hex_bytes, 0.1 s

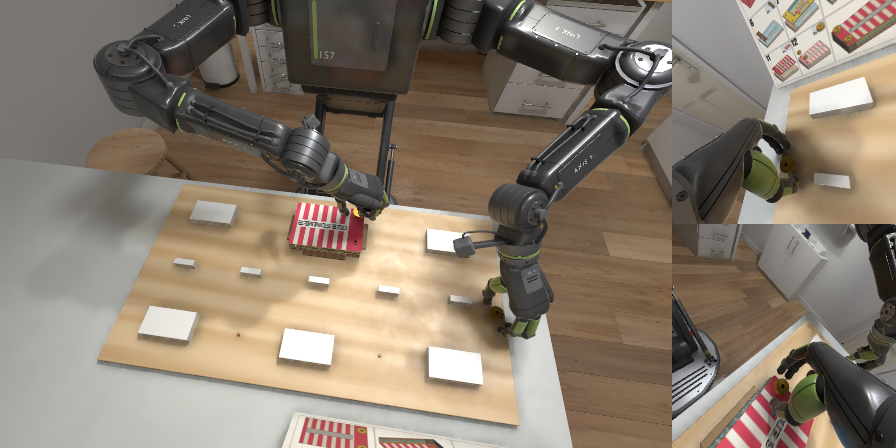R 56 577 407, -1 100 1, 99 1 15, 36, tips 15 21 124, 23 72 125, 6 72 125, -10 40 66, -22 39 60. L 310 608 197, -1 100 0, -38 0 92, 40, tips 15 -19 124, 24 -74 125, 6 -74 125, -10 -40 66, -22 -39 60. Base. Camera 636, 1 84 54, 100 -2 0

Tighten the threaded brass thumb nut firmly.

8008008007FC7FA5C69F2800800800800800800800800800800800800800800800800800800800800800952800800800800800800800800800800800800800800800800800800
